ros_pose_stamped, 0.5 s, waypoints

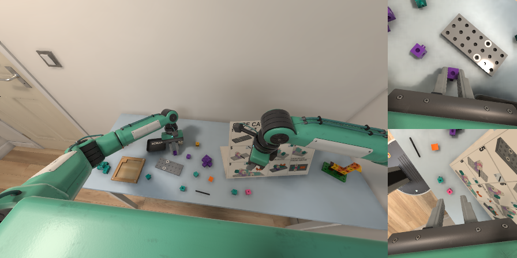R 391 -178 1004, 0 0 -100, 94 -34 0, 32. L 520 158 803, -47 -14 -87, -30 95 1, 19. Base. Head 6 50. Camera 132 8 1487, 64 7 -77, 11 -99 0
right_pose: {position: {x: 0.3911, y: -0.1779, z: 1.0043}, orientation: {x: -0.818, y: -0.576, z: -0.003, w: 0.001}}
right_gripper: {position: 0.0317}
left_pose: {position: {x: 0.5199, y: 0.1579, z: 0.8029}, orientation: {x: 0.148, y: -0.956, z: 0.034, w: 0.251}}
left_gripper: {position: 0.0191}
base: {forward: 0.0000, left: 0.0000, turn_left: 0.000}
head: {pan: 0.110, tilt: 0.873}

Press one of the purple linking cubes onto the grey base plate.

right_pose: {position: {x: 0.3910, y: -0.1777, z: 1.0044}, orientation: {x: -0.818, y: -0.576, z: -0.003, w: 0.000}}
left_pose: {position: {x: 0.5210, y: 0.1566, z: 0.8026}, orientation: {x: 0.148, y: -0.956, z: 0.034, w: 0.250}}
left_gripper: {position: 0.0004}
